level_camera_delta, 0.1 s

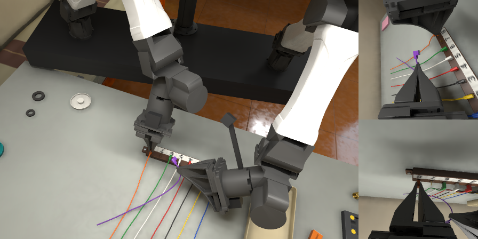R -2 569 295, -19 79 -59, 96 0 -29, 4. L 66 523 220, -84 54 5, 41 59 70, 0. Camera 601, 10 83 56, 99 -11 0

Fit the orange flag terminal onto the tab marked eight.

R500500500500500500513 L500500500500500500500
